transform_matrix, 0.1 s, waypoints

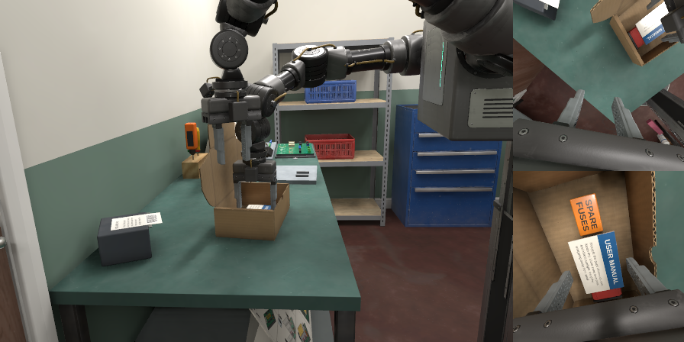R 566 21 58, 0 0 -100, -100 1 0, 86. L 553 241 242, 1 -2 -100, -76 -64 0, 45. Base. Camera 329 951 396, 24 -94 -24, -97 -23 -4
right matrix: -0.008 -1.000 0.000 0.566 -1.000 0.008 0.001 0.021 -0.001 0.000 -1.000 0.058; gripper: 0.086
left matrix: 0.644 -0.765 0.008 0.553 -0.765 -0.644 -0.017 0.241 0.018 0.004 -1.000 0.242; gripper: 0.045
base: 0.000 0.000 0.000

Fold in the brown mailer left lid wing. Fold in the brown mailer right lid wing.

right matrix: -0.002 -1.000 -0.005 0.563 -1.000 0.002 0.001 0.014 -0.001 0.005 -1.000 0.103; gripper: 0.046
left matrix: 0.617 -0.787 0.003 0.558 -0.787 -0.617 -0.024 0.236 0.021 0.013 -1.000 0.242
